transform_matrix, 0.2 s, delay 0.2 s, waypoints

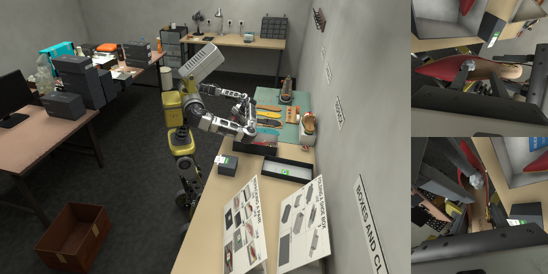R 312 -13 205, -55 17 -82, 56 -64 -52, 47. L 340 38 188, -61 -60 -51, -13 -56 82, 49. Base. Camera -133 -1363 1141, 16 79 -59, 98 -21 -1
right matrix: 0.615 0.562 -0.552 0.312 0.745 -0.644 0.174 -0.013 -0.258 -0.519 -0.815 0.205; gripper: 0.047
left matrix: 0.781 -0.129 -0.612 0.340 -0.565 -0.564 -0.602 0.038 -0.267 0.815 -0.513 0.188; gripper: 0.049
base: 0.000 0.000 0.000

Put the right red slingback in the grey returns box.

right matrix: 0.615 0.562 -0.553 0.312 0.746 -0.642 0.176 -0.012 -0.256 -0.521 -0.814 0.206; gripper: 0.039
left matrix: 0.781 -0.131 -0.611 0.334 -0.566 -0.563 -0.602 0.037 -0.266 0.816 -0.513 0.180; gripper: 0.000
